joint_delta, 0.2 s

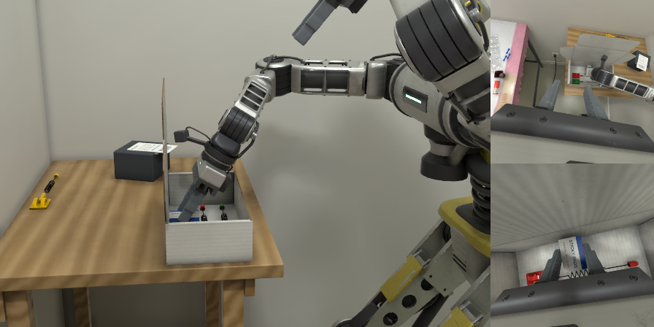R joints 91 20 -102 91 -120 70 78, 556 -47 44, 51 0 -86, 1 -100 0, 41. L joints 124 36 -61 113 -81 111 72, 361 119 411, 61 -8 -79, -14 -99 0, 45. Torso joints 288. Base. Camera 562 1063 485, -11 -95 -29, -99 11 1

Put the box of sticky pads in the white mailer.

R484497493494482488507497 B500500500
